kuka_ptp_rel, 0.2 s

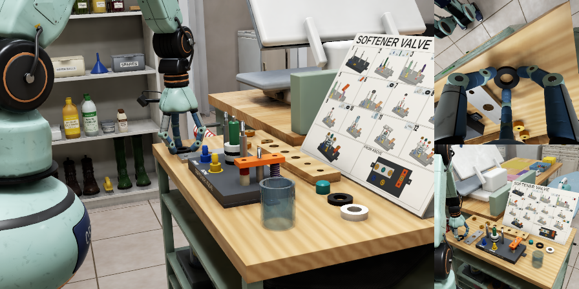R joints -44 27 119 -10 29 15, 291 296 15, 0 0 -100, 80 60 0, 40, tips 0 -27 146, 24 14 147, -25 14 147. Torso joints 286. Base. Camera 174 -890 340, 16 95 -26, 98 -19 -5

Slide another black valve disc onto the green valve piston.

PTP_REL {A1 -0.01, A2 -0.16, A3 0.11, A4 0.02, A5 0.04, A6 -0.01}
GRIP(21.6)
SET_thumb({thumb_x 0.0, thumb_y 8.4, thumb_z -2.5})
SET_index({index_x -9.3, index_y -5.1, index_z -3.8})
SET_middle({middle_x 9.9, middle_y -5.6, middle_z -3.8})
